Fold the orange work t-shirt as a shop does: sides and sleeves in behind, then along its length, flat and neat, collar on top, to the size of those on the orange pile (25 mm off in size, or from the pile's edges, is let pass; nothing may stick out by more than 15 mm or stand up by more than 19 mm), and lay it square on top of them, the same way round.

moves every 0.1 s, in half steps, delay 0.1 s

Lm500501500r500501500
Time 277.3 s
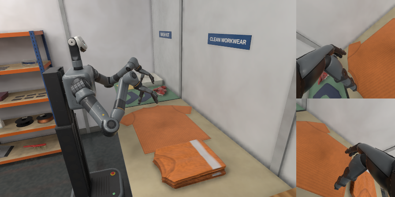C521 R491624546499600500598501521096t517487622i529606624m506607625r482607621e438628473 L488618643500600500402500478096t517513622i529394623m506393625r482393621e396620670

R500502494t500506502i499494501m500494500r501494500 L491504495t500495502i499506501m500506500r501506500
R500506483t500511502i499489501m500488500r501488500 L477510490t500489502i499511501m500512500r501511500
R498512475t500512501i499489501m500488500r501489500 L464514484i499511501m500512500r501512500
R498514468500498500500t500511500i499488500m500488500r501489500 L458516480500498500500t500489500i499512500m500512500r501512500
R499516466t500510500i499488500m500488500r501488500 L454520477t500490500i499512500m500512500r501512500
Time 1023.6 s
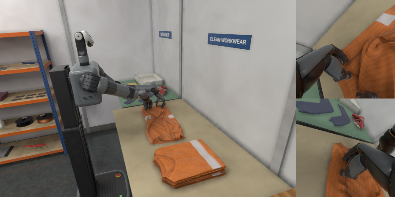C521 R485687649497600495538506592030t517524624i526570625m506570624r485570621e458605547 L516687664476597496404476487034t516479623i526428625m506428625r485427621e417625646

hold
hold
hold
hold
R500504500
Re503494503
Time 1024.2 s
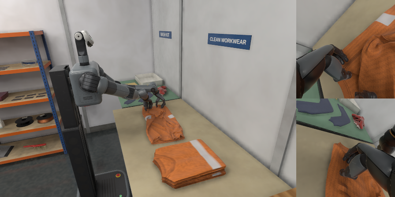C521 R485687649498600495538505592030t517524624i526570625m506570624r485570621e457605548 L516687664476597496404476487034t516479623i526428625m506428625r485427621e417625646

R500506500 Lm500500501
Lm500500501
R500504500 Lm500499500
R500504500 Lm500500499
R500506500
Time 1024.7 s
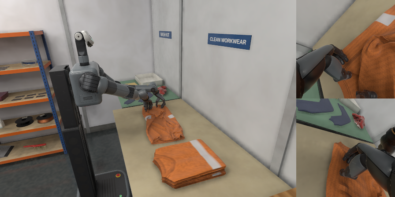C521 R485688649498600495538505592030t517524624i526570625m506570624r485570621e457604548 L516687664476597497404476487034t516479623i526428625m506428624r485427621e417625646

hold
R502504499
R502506499e498496505 Lm500499501
R500506500e499492507
R501504502e498494505
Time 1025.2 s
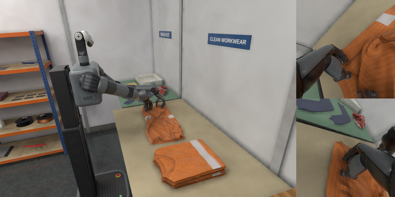C521 R485689649498600495538505592030t517524624i526570625m506570624r485570621e456604549 L516687664476597496404476487034t516479623i526428625m506428625r485427621e417625646

hold
hold
L500502500500500500500
Ri500500499
hold
Rm500500501
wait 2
R500500500
R496500501i500500501m500501500
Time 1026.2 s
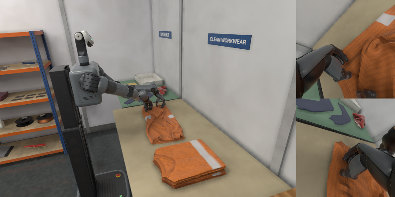C521 R485690649498600495538505592030t517524624i526570624m506569625r485570621e456603550 L516687664477597497404476487034t516479623i526428625m506428625r485427621e417625646

R494502500
R489502500
R489502500m500501500
R487502501
R486500502
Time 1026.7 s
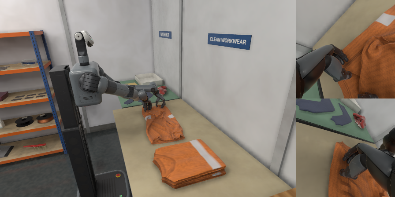C521 R483690649498600495538505592030t517524624i526570625m506571625r485570621e457604549 L516687664477597497404476487034t516479623i526428625m506428625r485427621e417625646

R486502502 Lm500500499
R487502501
R486500502
R486500502
R486502502 Lm500500501
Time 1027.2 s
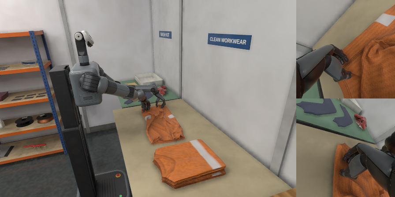C521 R479690650498600495538505592030t517524624i526570625m506571625r485570621e457604548 L516687664477597497404476487034t516479623i526428625m506428624r485427621e417625646

R486502502i500501500m500499500
R486500502
R487500501 Li500498500
R487500501
R490502502
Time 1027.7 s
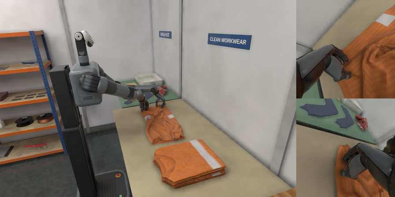C521 R476690650498600495538505592030t517524624i526570625m506570625r485570621e457605547 L516687664477597497404476487034t516479623i526428625m506428625r485427621e417625646

R492502501i500500499
R494500500 Li500498501
hold
R498502501
hold
Ri500500501
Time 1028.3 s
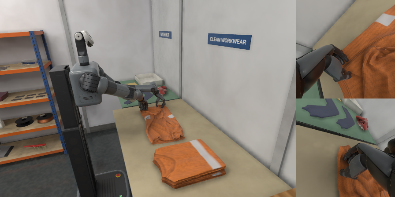C521 R474690650497600495538505592030t517524624i526570624m506570625r485570621e457605547 L516687664477597497404476487034t516479623i526428625m506428625r485427621e417625646

R500500500 Li500498500
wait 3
Lm500499500
R501494497t500495500i500505500m500506500r500504500 L500496500500502500500t500503500i500495500m500496500r500497500
R501478493500498500500i501506500m500507500r500505500 L500486500499506498500i501494500m500495500
R506464487502498499500i501506500m500505500 L498476501500510496500
R510458481502498499500i500502500m500501500 L497468499500514496500i500499500m500499500
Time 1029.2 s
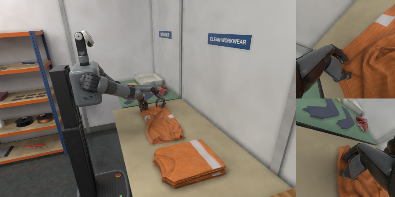C521 R474688650497600495538505593038t517520624i526574625m506575625r485574621e460604546 L516686664477597497403477489040t516481623i526424625m506425625r485425621e416625646

R511456474500496500500i500499500 L497464497500516496500i500502500m500501500
R514456466500496500500m500499500 L497460499500516494500
R519460460502496499500e545472452 L497462497500516494500i500502500m500501500
R523462454502496499500 L496462500500516494500
R527466448501494502500 L497466499500514496500
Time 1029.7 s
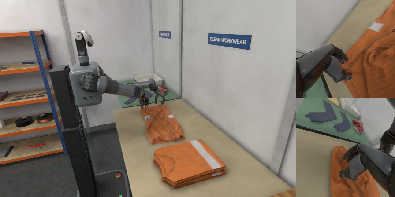C521 R478676642499600497535503594040t517519624i526575625m506575625r485575621e471599534 L515677664482598500402482503041t516482623i526424625m506424625r485425621e413624650

R531470444501494502500 L497470499500512496500
R534474439500494500500 L495474493499512496500
R535476436500496500500 L491476484497510499500
R536478434501496502500 L488476475500508500500
R539482430501494502500e521468435 L484476465500508500500
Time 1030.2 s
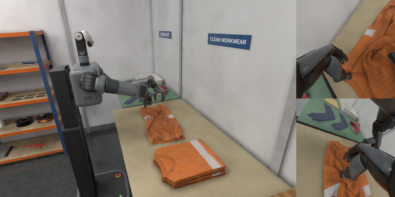C521 R486668626499600498530502595040t517519624i526575625m506575625r485575621e480592517 L514669662486599502402486515040t516482623i526425625m506425625r485425621e410623653

R541482430502494499500e518464437 L482478460500510500500
R543484429502494499500 L482480455498512501500
R544488426500494500500 L484482450497512499500
R546490426500494500500 L485482446497512499500
R546490426500494500500 L483484442500512500500
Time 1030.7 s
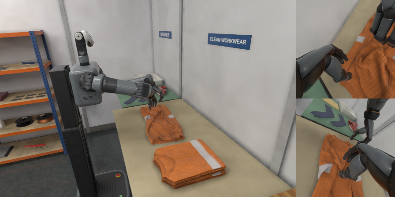C521 R497663607500600500525500597040t517519624i526575625m506575625r485575621e484584499 L510663651487599503404487524040t516482623i526425625m506425625r485425621e405625653

R545492424501494502500 L484484438500514500500
R547494423501494502500e497454449 L482486434498514501500
R547496425502494499500e496456458 L483488431498514501500
R548496427502494499500 L484490429497516499500
R548498427500494500500 L485490426497518499500
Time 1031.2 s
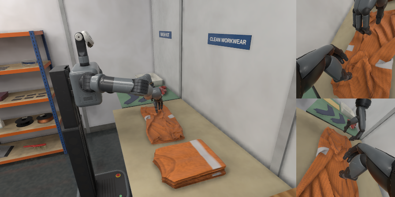C521 R510661586500600502520498598040t517519624i526575625m506575625r485575621e484574484 L505659634488599504408487536040t516482623i526425625m506425625r485425621e403628651

R547500425501494502500 L486492424497516499500
R546500427501494502500 L488492423500516500500
R545502430500494500500 L488494421500518500500
R545504430502494499500 L489494418497518499500
R545504430502494499500 L489496418497516499500
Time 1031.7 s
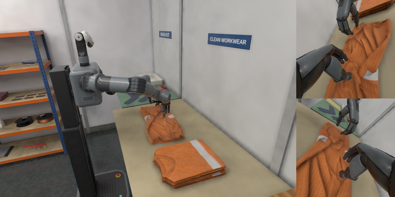C521 R523661566500600504514496599040t517519624i526575625m506575625r485575621e480570474 L502657613490599505415489551040t516482623i526425625m506425625r485425621e405630647

R544506433500494500500e489522478 L491498418499518498500
R544508437500494500500e489518483 L491498418499518498500
R543508440502494499500e490520487 L492498415497518499500
R541510441502494499500e496522495 L492500415497518499500
R540514445 L492502417497518499500
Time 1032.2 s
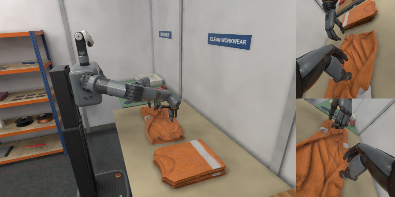C521 R535663548500600505509495599040t517519624i526575625m506575625r485575621e477576467 L499656590492600505424490565040t516482623i526425625m506425625r485425621e409631641

R537514448500496500500 L495502418499518498500
R534516452502494499500 L495504418500518500500
R532518457 L496504420497516499500
R529524460500498500500 L498506419497516499500
R524526469500496500500 L498506421499518498500
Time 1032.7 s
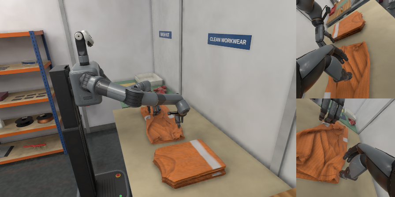C521 R545668532501600507505493600040t517519624i526575625m506575625r485575621e476585469 L498657565494600506437492577040t516482623i526425625m506425625r485425621e419632631

R519528477 L499508423499518498500
R513526484500498500500 L498510425497516499500
L498510425497516499500e539482480
L501512428499516498500e550466495
L502514435499514498500e552460496
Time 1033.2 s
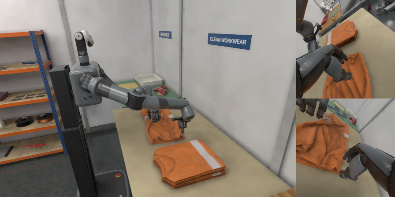C521 R549674527500600507502493600040t517519624i526575625m506575625r485575621e477589473 L498660543495600506451492587040t516482623i526425625m506425625r485425621e429627623

L502516436497512499500e544466487
L502518441497512499500e531478470
R500500500 L503518443497512499500
L504520447497512499500
L505522453499512498500
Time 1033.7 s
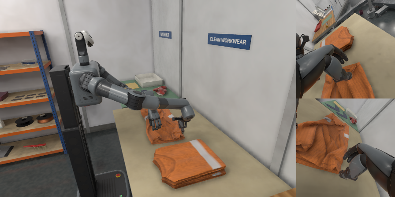C521 R549673528500600507503493600040t517519624i526575625m506575625r485575621e477589473 L498664528497600506461493592040t516482623i526425625m506425625r485425621e437621617

L503524460499510498500
L504528466497510499500
L503532475497510499500
L502526484499506498500
L500512494
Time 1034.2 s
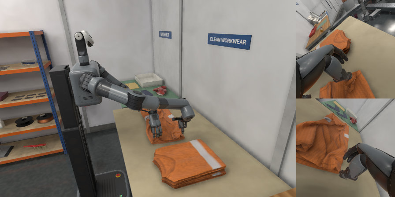C521 R549673528500600507503493600040t517519624i526575625m506575625r485575621e477589473 L500672517498600505470494595040t516482623i526425625m506425625r485425621e439620607

hold
hold
hold
R503502503500496500500t500499500i500501500m500501500r500501500 L498502505500502500500t501502500i500498500m500498500r500498500
R508506503500490500500 L494502511t501504500i500496500m500496500r500496500
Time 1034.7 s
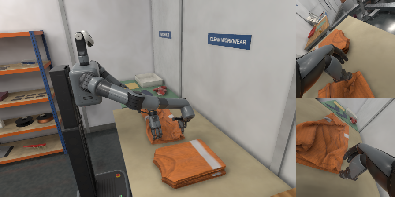C521 R549673528500600507503493600040t517519624i526575625m506575625r485575621e477589473 L500673517498600505471495596040t516482623i526425625m506425625r485425621e439620606

R511508506502488499500 L491504516500502500500
R510508509503486501500 L491506516t500502500
R507508508500486500500 L491506516500502500500
R506508504500490500500 L493504514
R503504501500494500500
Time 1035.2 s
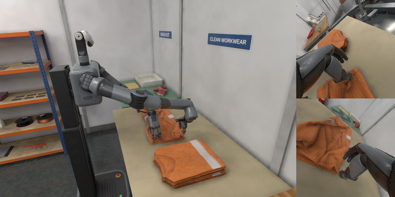C521 R551675529499600508491492599041t517518624i526576625m506576625r485576621e480592484 L498675521499600505473495596048t517485623i526421625m506421625r485421621e438621610

hold
hold
hold
hold
R500502500
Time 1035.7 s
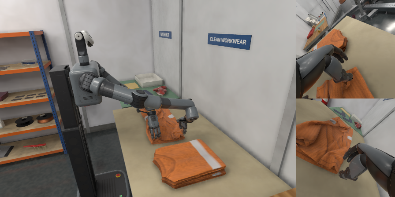C521 R551676529499600508488492599041t517518624i526576625m506576625r485576621e480593487 L497675521499600505473495596048t517485623i526421625m506421625r485421621e437622611

R500510500e503506503 L500510500e501510502
R500526500e503522501 L500526500e501528502
R500540500e501540502 L501540502e501540502
R500546500e500546504 L501546502e500542500
R500544500e500542506 L500544500e499540498
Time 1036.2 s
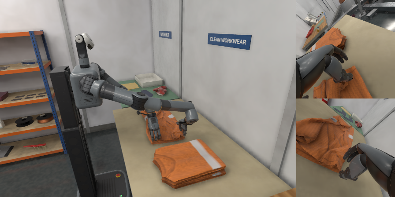C521 R551681529499600508489492599041t517518624i526576625m506576625r485576621e481598488 L497680521499600505473495596048t517485623i526421625m506421625r485421621e437627611

R498534501e501536497 L497534499e500538500
R498516501e501520493 L498516501e501524502
R500502500e500506496 Le501508502
hold
hold
